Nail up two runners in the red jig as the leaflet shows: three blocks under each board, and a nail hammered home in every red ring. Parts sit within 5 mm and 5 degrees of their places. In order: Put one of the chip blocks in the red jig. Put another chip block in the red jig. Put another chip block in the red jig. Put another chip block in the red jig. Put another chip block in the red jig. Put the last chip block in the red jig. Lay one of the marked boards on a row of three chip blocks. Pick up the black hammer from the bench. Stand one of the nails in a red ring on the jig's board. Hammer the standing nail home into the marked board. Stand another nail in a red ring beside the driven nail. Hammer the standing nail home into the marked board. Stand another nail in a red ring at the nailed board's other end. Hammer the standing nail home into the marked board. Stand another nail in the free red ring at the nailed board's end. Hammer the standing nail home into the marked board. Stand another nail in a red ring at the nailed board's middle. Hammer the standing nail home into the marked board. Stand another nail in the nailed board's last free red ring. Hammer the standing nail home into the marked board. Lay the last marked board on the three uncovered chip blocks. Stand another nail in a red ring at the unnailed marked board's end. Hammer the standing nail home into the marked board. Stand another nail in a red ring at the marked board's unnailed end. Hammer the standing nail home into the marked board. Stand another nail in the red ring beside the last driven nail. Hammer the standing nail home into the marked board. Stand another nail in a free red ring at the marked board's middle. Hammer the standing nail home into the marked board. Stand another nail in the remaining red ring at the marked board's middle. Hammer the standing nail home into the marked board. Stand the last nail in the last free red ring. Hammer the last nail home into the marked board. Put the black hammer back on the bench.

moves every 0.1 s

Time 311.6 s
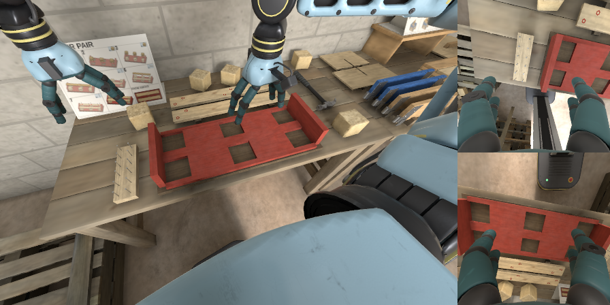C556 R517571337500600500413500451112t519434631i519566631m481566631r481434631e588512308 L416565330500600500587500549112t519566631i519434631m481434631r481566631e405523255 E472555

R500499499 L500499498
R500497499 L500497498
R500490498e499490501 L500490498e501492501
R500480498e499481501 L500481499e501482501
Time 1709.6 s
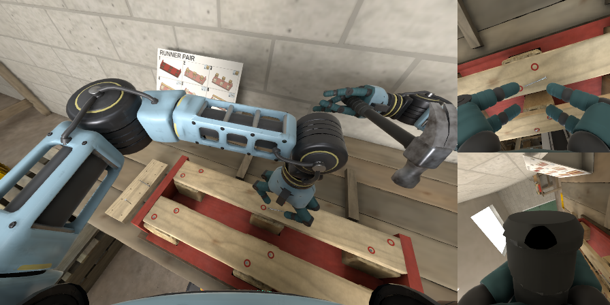C551 R568563354402497520491595469000t519529623i519541640m481513640r481490639e621552267 L531598291500600500572500431031t519522610i519475610m481474611r481524610e455541301 E500550

Ri500454495m499488497 L499499499500558500500t500494499i500510499m500509498r500491499
Ri500452494m499488497 L498499499500558500500t500495500i500506500m500508500r500495500
Ri500449492m499488497 L498499498500558500500t500495500i500505500m500505500r500495500
Rt500528466i500446491m499489497 L499500499500555500500i500504500m500505500r500495500
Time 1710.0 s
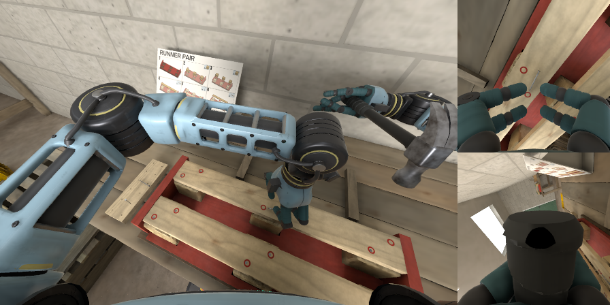C551 R568563354402497520491595469000t519527624i519539641m481508639r481490639e621552267 L531598291500600500509500400014t519514609i519484609m481483609r481516609e455543301 E500550

Ri500443489m499490498 L499504499500538500500t500499499i500503498m500503498r500497498
Ri500442488m499491498 L499508499500519500500t500496497i500507496m500507496r500493496
Ri500443487m499492498 L499508498t500500501i500501500m500502500r500499500
Ri500443486m499492498 Lt500500501
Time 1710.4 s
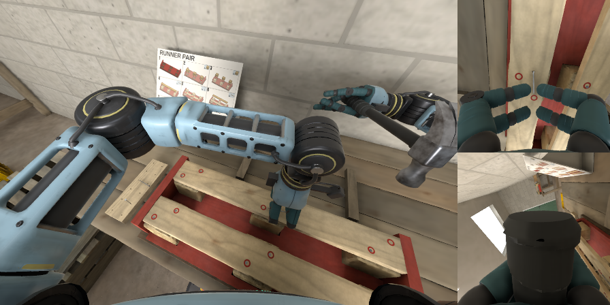C551 R568563354402497520491595469000t519525626i519535641m481509639r481490639e621552267 L531600291500600500476500403006t519511608i519489607m481489607r481511607e455544301 E500550

Ri500443486m499493498
Rt499531464i500442485m499493498
Rm499493499
Ri500441484m499493499
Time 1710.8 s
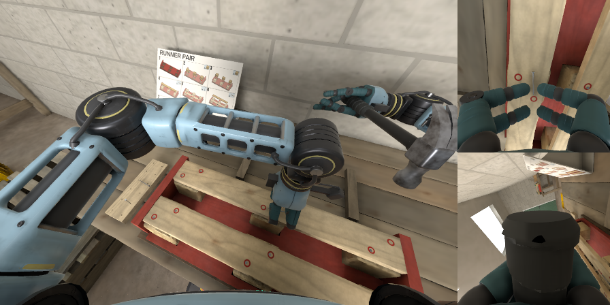C551 R568563354402497520491595469000t518525626i519535641m481510639r481490639e621552267 L531600291500600500476500403008t519512609i519487609m481488609r481512609e455544301 E500550

Rm499493499
Ri500440483m499491498
Rm499490498
Ri500440482m499490498 L498499499
Rt500532463i500440482m499490498
Rm499489497
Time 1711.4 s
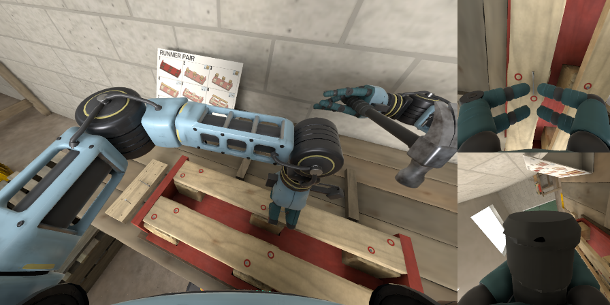C551 R568563354402497520491595469000t518524626i519534641m481513640r481490639e621552267 L531600291500600500476500403008t519512609i519487609m481488609r481512609e455544301 E500550

Rm499489497
Ri500441482m499490497
Rm499491498
Rm499492498
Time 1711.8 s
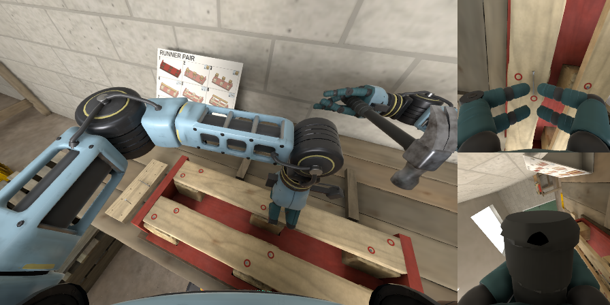C551 R568563354402497520491595469000t518524627i519533641m481510639r481490639e621552267 L531600291500600500476500403008t519512609i519487609m481488609r481512609e455544301 E500550

Rm499492498 L498501499
Rt500532463m499490498 L498503499
Rm499490498 L498509499
Rm499491498 L499515499500499500500
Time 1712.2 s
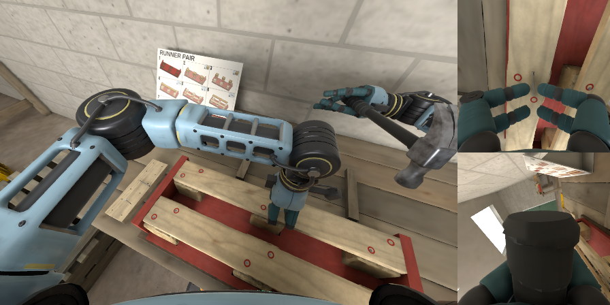C551 R568563354402497520491595469000t518524627i519533641m481510640r481490639e621552267 L531602291500600500476500403008t519512609i519487609m481488609r481512609e455545302 E500550

Rm499492498 L499520499
Rm499492498 L498522499500498500500
Rm499493498 L498518499
Rm499493498 L498511499501499499500
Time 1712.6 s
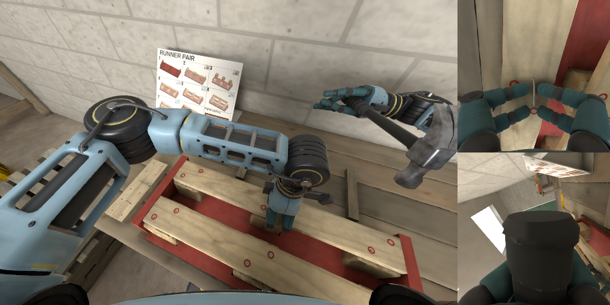C551 R568563354402497520491595469000t518524626i519533641m481509639r481490639e621552267 L531609291500600500478500402008t519512609i519487609m481488609r481512609e455548302 E500550

Rm499493499
Rm499492498
Rm499492498
Rm499491498
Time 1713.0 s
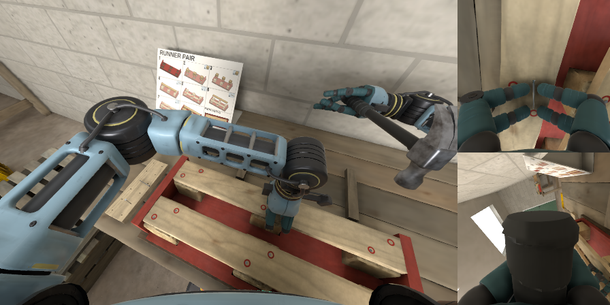C551 R568563354402497520491595469000t518524626i519533641m481509639r481490639e621552267 L531610291500600500478500402008t519512609i519487609m481488609r481512609e455549302 E500550

Rm499493499 L499500499
Rm499493499 L499501499
Rm499491498 L500502499
Rm499493498
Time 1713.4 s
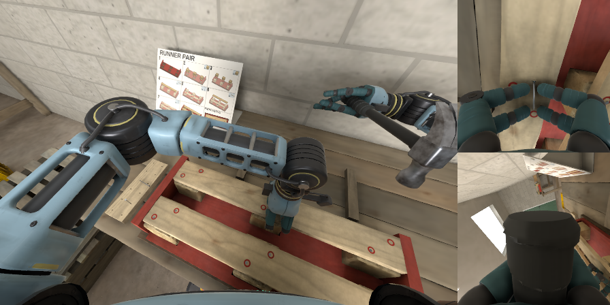C551 R568563354402497520491595469000t518524626i519533641m481512640r481490639e621552267 L531610291500600500478500402008t519512609i519487609m481488609r481512609e455549302 E500550

Rm499493499
Rm499490498 Lt500501501
Rm499489498
Rm499490498 Lr500501501
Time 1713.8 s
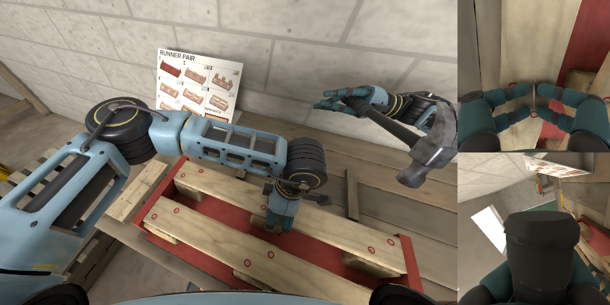C551 R568563354402497520491595469000t518524627i519533641m481513640r481490639e621552267 L531610291500600500478500402008t519512609i519488609m481488609r481512609e455549302 E500550

Rm499491498 Lm500499501
Rm499491498 Li500500501
Rt501532463m499490498 Lt500496501i500505501m500504501r500496501
Rm499490498 Li500505500
Rm499490498 Lt500495500i500505500m500505500r500495500
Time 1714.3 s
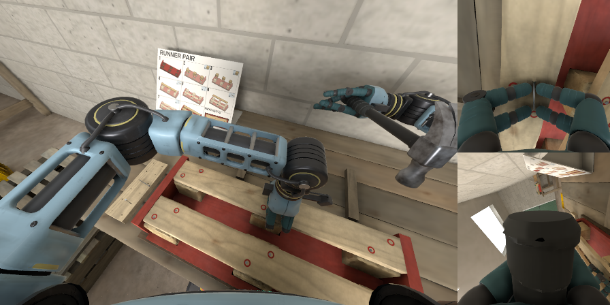C551 R568563354402497520491595469000t519524626i519533641m481513640r481490639e621552267 L531610291500600500478500402002t519509609i519491609m481490609r481510609e455549302 E500550

R499498499m499490497 Lt500495500i500505500m500505500r500495500
Rm499490497 Lt500498499i500503498m500503498r500497498
Rm499490497 Lt500494495i500510492m500510492r500490492
Rt500532463m499488496 Lt500497497i500506495m500506495r500494495
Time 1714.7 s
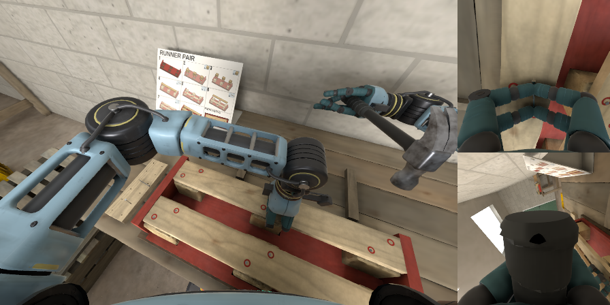C551 R568563354402497520491595469000t519524626i519533641m481510639r481490639e621552267 L531610291500600500478500402000t519505608i519495607m481494608r481506608e455549302 E500550

Rm499489496 Lt500499500i500502500m500503499r500497499
Rm499490497
Rt499532463m499493498
Rm499495499 Lm500502499r500498499
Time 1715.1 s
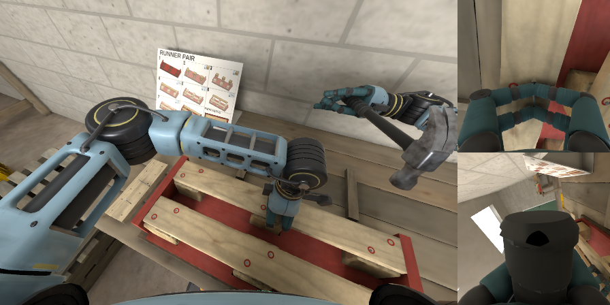C551 R568563354402497520491595469000t518524626i519533641m481506637r481490639e621552267 L531610291500600500478500402000t519505608i519496608m481495608r481505608e455549302 E500550

Rm499495499
Rm499495499
Rm499495499
Rm499495499
Rm499495500
Rm499494500 L498499499i500501500m500503497r500498497
Rm499492498 L498498499
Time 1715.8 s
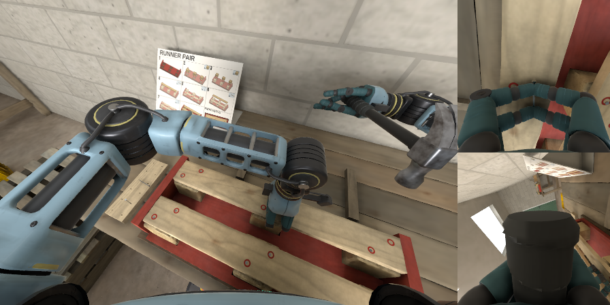C551 R568563354402497520491595469000t518524626i519533641m481512640r481490639e621552267 L531610291500600500478500402000t519505608i519495608m481496608r481505608e455549302 E500550

Rm499492498 L499495499
Rm499493499 L499493499
Rm499494499 L499491498
Rm499493499 L498489498
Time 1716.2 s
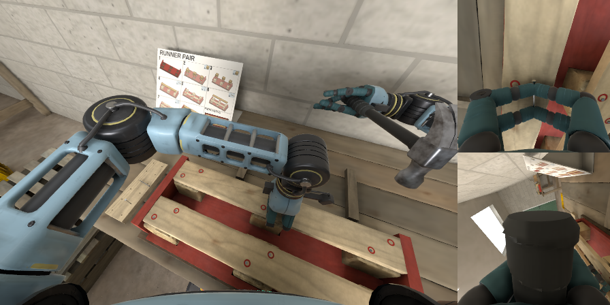C551 R568563354402497520491595469000t518524626i519533641m481513640r481490639e621552267 L531608291500600500478500402000t519505608i519495608m481496607r481505607e455548302 E500550

Rm499490498 L499490498
Rt500532463m499490498
Rm499489498
Rm499489498
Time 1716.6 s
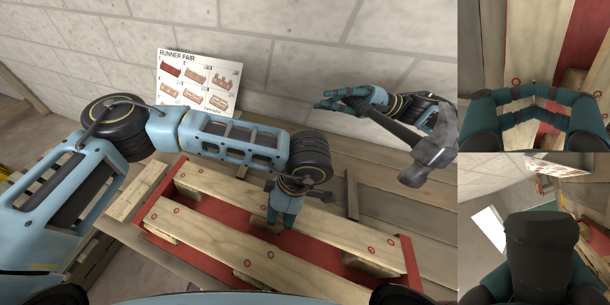C551 R568563354402497520491595469000t518524627i519533641m481513640r481490639e621552267 L531606291500600500478500402000t519505608i519495608m481496607r481505607e455547302 E500550

Rm499489497 Lt500500501i500500501r500496497
Rm499489497
Rm499490498 L499495501m500503497
Rm499492498 L501488506
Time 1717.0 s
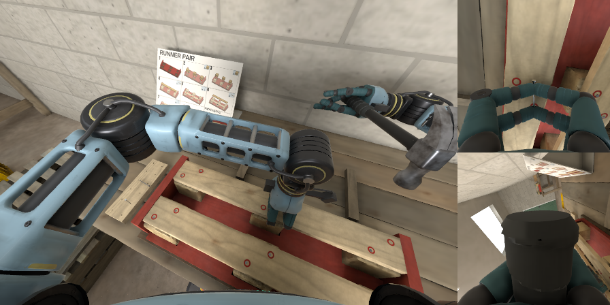C551 R568563354402497520491595469000t518524627i519533641m481511640r481490639e621552267 L531605292500600500478500402000t519505609i519495609m481496607r481505607e455547302 E500550

Rm499492498 L502485507500488500500
Rt501532463m499492498 L502490505500467500500
Rm499492498 L500495501500447500500
Rm499492498 L499499499500437500500
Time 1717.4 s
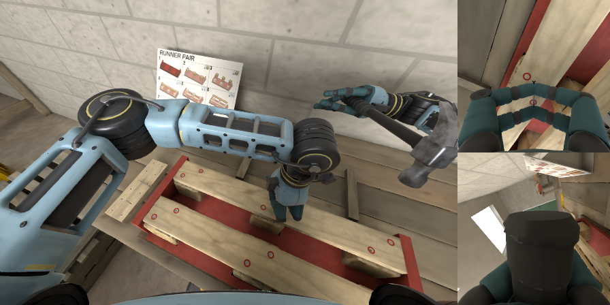C551 R568563354402497520491595469000t519524626i519533641m481513640r481490639e621552267 L532602294500600500520500402000t519505609i519495609m481496607r481505607e456545301 E500550

Rm499491498 L498499498500435500500
Rm499492498 L499499498500435500500
Rm499490497 L499499499500435499500
Rt500532463m499490497 L499500499501435499500
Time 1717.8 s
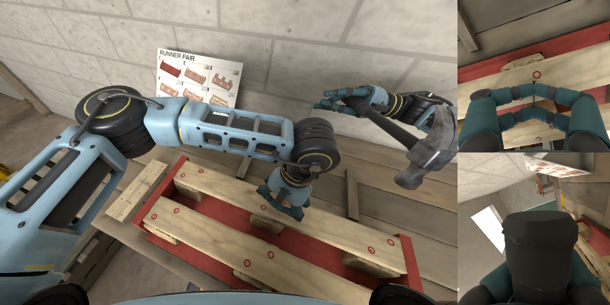C551 R568563354402497520491595469000t519524626i519533641m481510639r481490639e621552267 L532602294500600500584500445000t519505609i519495609m481495607r481505607e456544301 E500550

Rm499490497 L498500499501434500500
Rm499489497 L498499498500434500500
Rt499532463m499491497 L499499498500434500500
Rm499491498 L499499499500435500500
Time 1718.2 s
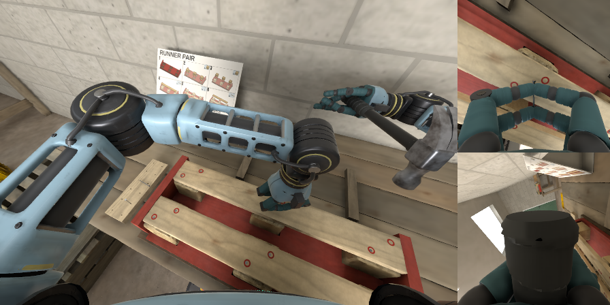C551 R568563354402497520491595469000t519524626i519533641m481506638r481490639e621552267 L532602293500600500598500522000t519505609i519495609m481495607r481505607e456542301 E500550

Rm499492498 L499500499500435500500
Rm499493499 L499499499500435500500
Rm499493498 L499499499500434500500
Rm499493498 L499499499500434500500
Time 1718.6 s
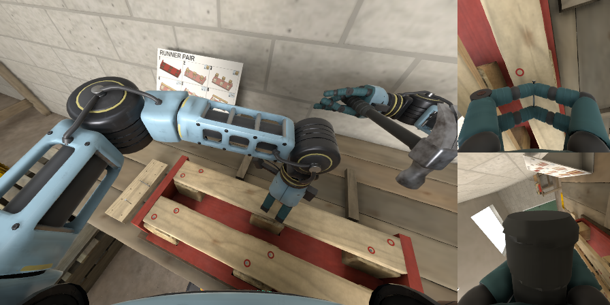C551 R568563354402497520491595469000t518524626i519533641m481507639r481490639e621552267 L532602294500600500552500585000t519505609i519495609m481495607r481505607e456540301 E500550

Rm499495499 L499500498500446500500
Rm499494499 L499499498500468500500
Rm499494499 L498499498500487500500
Rm499494499 L498499499
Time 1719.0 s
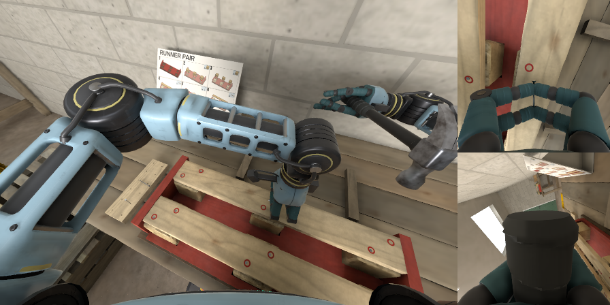C551 R568563354402497520491595469000t518524627i519533641m481510640r481490639e621552267 L532602293500600500516500599000t519505609i519495609m481495607r481505607e456539300 E500550

Rm499494499
Rm499493499
Rt500532463m499493499 L499499499500488500500
Rm499493499 L499499499500467500500
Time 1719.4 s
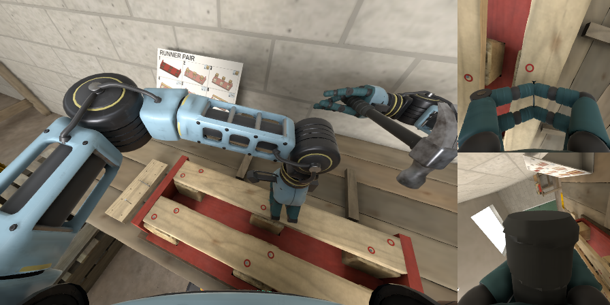C551 R568563354402497520491595469000t518524627i519533641m481514641r481490639e621552267 L532602293500600500509500600000t519505609i519495609m481495607r481505607e456539300 E500550

Rm499492498 L499499499500447500500
Rm499491498 L499500499500438500500
Rm499491498 L495500500500445500500
Rm499489498 L487499504500463500500
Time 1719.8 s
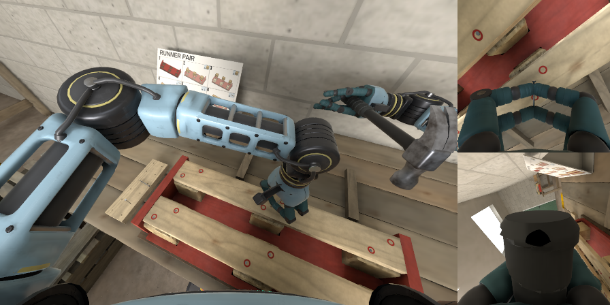C551 R568563354402497520491595469000t518524626i519533641m481513640r481490639e621552267 L531602294500600500445500583000t519505609i519495609m481495607r481505607e456537300 E500550

Rm499489498 L474498509500477499500
Rm499488497 L460498515500482500500
Rm499491498 L450498520500480500500
Rt501532463m499492498 L445498523500478500500
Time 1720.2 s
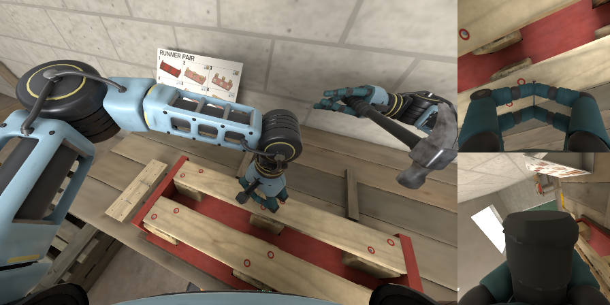C551 R568563354402497520491595469000t518524627i519533641m481510640r481490639e621552267 L520602298500600500428500570000t519505609i519495609m481495607r481505607e444535301 E500550

Rm499491498 L443497523500477500500
Rm499490498 L443497523500478501500
Rm499490498 L442498523499478502500e451496490
Rm499491498 L442499523498478502500
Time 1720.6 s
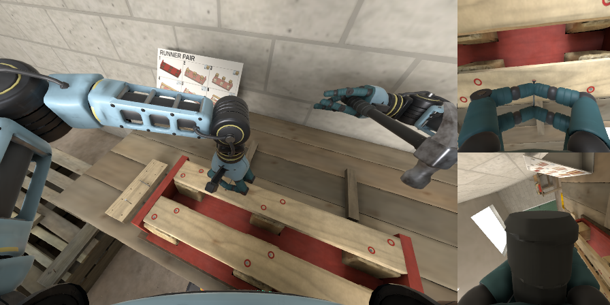C551 R568563354402497520491595469000t519524627i519533641m481511640r481490639e621552267 L498601307501600499410501544000t519505609i519495609m481495607r481505607e425534299 E500550

Rm499492498 L442498523497479502500
Rt500532463m499491498 L442499523496480501500
Rm499490497 L443499523495481501500
Rm499490497 L443500523495481502500
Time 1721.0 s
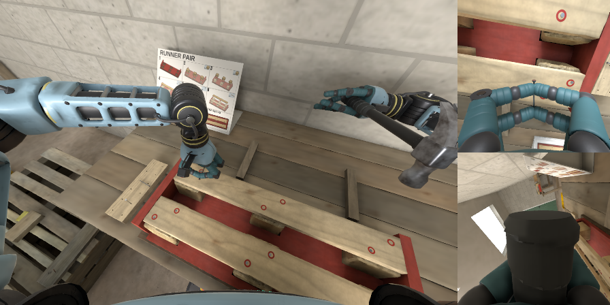C551 R568563354402497520491595469000t519524626i519533641m481510640r481490639e621552267 L479601315501600494402502521000t519505609i519495609m481495607r481505607e409535293 E500550

Rt499532463m499492498 L443500524495481502500
Rm499491497 L442500524495481502500
Rm499490497 L442501523494481501500
Rm499490497 L443503522494481501500
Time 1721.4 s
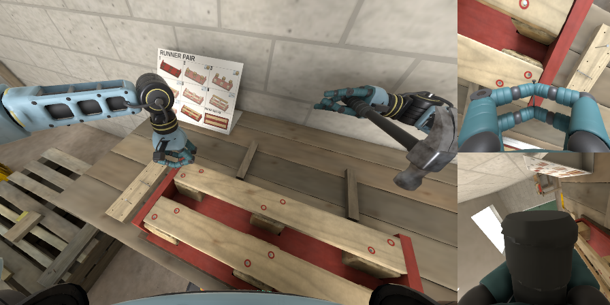C551 R568563354402497520491595469000t518524626i519533641m481507638r481490639e621552267 L459601324502599488400502497000t519505609i519495609m481495607r481505607e397537285 E500550

Rm499494498 L444506521493480500500
Rm499495499 L445508520492480499500e486507488
Rm499495499 L445511518491480498500e489508491
Rm499495499 L446513517491480498500e492507493
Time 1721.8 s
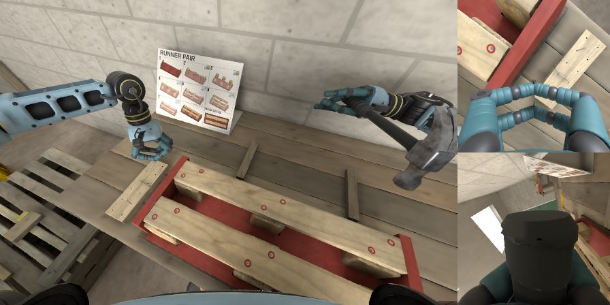C551 R568563354402497520491595469000t518524626i519533641m481508639r481490639e621552267 L440604330508597479404502473000t519505609i519495609m481495607r481505607e392540280 E500550

Rm499494499 L447515516491480498500e495511497
Rm499494499 L448515516490480497500e498512499
Rm499493499 L449515516491480497500
Rm499491498 L452516514491480497500
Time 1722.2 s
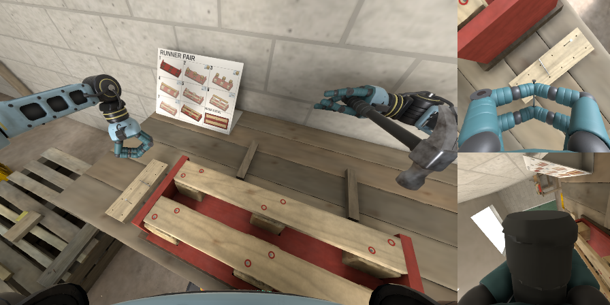C551 R568563354402497520491595469000t518524627i519533641m481511640r481490639e621552267 L423609336519594470414501450000t519505609i519495609m481495607r481505607e390544279 E500550

Rm499492498 L460517511493480497500
Rt500532463m499492498 L471519508494480496500
Rm499492498 L482522505495479496500
Rm499492498 L490524502496478496500
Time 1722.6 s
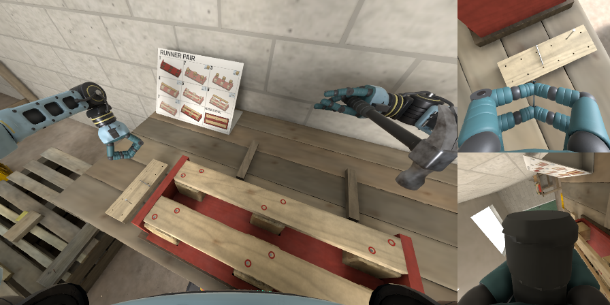C551 R568563354402497520491595469000t518524627i519533641m481510639r481490639e621552267 L413616339531590469429500430000t519505609i519495609m481495607r481505607e391549281 E500550

Rm499492498 L495525499497478496500
Rm499493498 L498525498497478496500
Rm499493499 L499525498497478496500
Rm499492498 L499525498497478496500
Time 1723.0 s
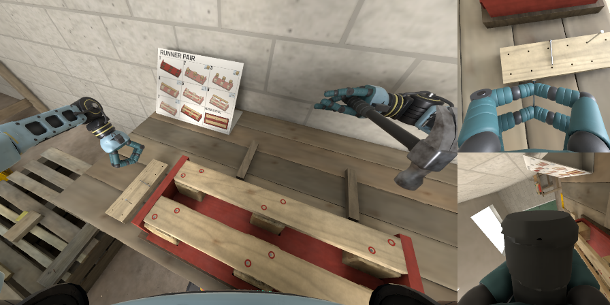C551 R569563354402497520491595469000t518524627i519533641m481510639r481490639e621552267 L413624339542587474447500415000t519505609i519495609m481495607r481505607e390554279 E500550

Rm499493499 L498520498498482497500
Rt501532463m499492498 L499512498499489498500
Rm499493498
Rm499492498
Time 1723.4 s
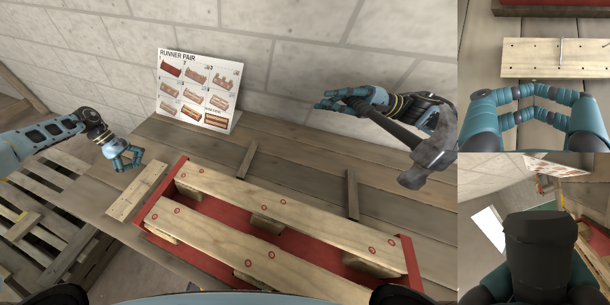C551 R569563354402497520491595469000t519524626i519533641m481510639r481490639e621552267 L413630339548585480462499407000t519505609i519495609m481495607r481505607e389556278 E500550

Rm499492498
Rm499492498
Rt500532463m499492498
Rm499492498
Rm499493499
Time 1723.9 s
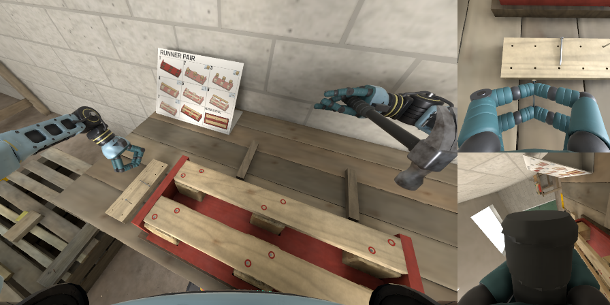C551 R568563354402497520491595469000t519524627i519533641m481509639r481490639e621552267 L413630339548585480462500408000t519505609i519495609m481495607r481505607e389556278 E500550

Rm499494499
Rt499532463m499493499
Rm499492498
Rm499492499
